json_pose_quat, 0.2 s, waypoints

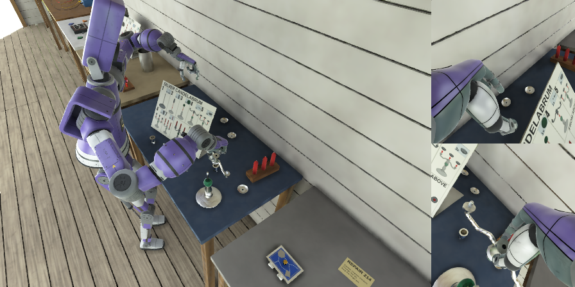R 479 -239 239, 1 0 -100, 69 72 0, 14, tips 15 26 124, 15 64 125, 6 45 63, -10 43 55. L 381 265 332, 4 -34 -94, -100 -9 -1, 37, tips 15 -11 124, 15 -82 125, 6 -44 74, -10 -40 66. Base. Camera 424 -980 1035, 5 72 -70, 100 -8 -1
{"right": {"position": [0.479, -0.239, 0.239], "rotation": [0.005, 0.372, 0.928, 0.000], "gripper": 0.014, "thumb": [0.015, 0.026, 0.124], "index": [0.015, 0.064, 0.125], "middle": [0.006, 0.045, 0.063], "ring": [-0.010, 0.043, 0.055]}, "left": {"position": [0.381, 0.265, 0.332], "rotation": [0.113, 0.726, -0.666, 0.131], "gripper": 0.037, "thumb": [0.015, -0.011, 0.124], "index": [0.015, -0.082, 0.125], "middle": [0.006, -0.044, 0.074], "ring": [-0.010, -0.040, 0.066]}, "base": [0.000, 0.000, 0.000]}

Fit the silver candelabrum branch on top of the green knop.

{"right": {"position": [0.451, -0.268, 0.243], "rotation": [0.000, 0.310, 0.951, 0.003], "gripper": 0.000, "thumb": [0.017, 0.043, 0.120], "index": [0.018, 0.048, 0.120], "ring": [-0.010, 0.043, 0.056]}, "left": {"rotation": [0.112, 0.726, -0.666, 0.131], "ring": [-0.010, -0.041, 0.065]}}
